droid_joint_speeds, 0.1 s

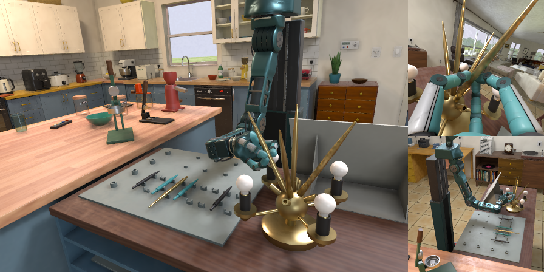R joints 8 15 78 107 -91 13, 579 150 205, 72 69 11, 68 -66 -31, 5, tips 0 -19 151, 6 3 150, -5 3 150. Torso joints 743. Base. Camera 1201 335 481, -82 -48 -31, -49 87 -6

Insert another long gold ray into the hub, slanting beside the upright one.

[-0.02, 0.02, -0.06, -0.01, 0.01, -0.04, 0.83, 0.000, 0.000, 0.000, 0.000, 0.000, 0.000, 0.000, -0.010, -0.010, 0.000, 0.000, 0.000, 0.00]
